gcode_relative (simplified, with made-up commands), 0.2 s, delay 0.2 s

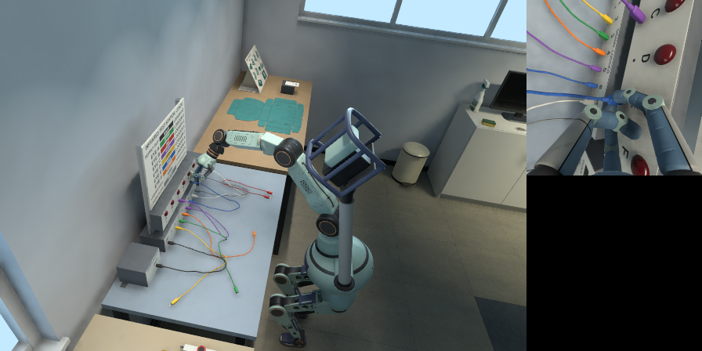R 644 -81 161, 43 46 -77, 90 -24 36, 17, tips 0 27 105, 11 0 143, -12 0 144. Base. Camera 212 1174 1236, 6 -79 -61, -98 -16 10

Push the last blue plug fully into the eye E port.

G91 G1 X-3.0 Y0.6 Z0.8 A-6.2 B0.1 C0.0 S2.0
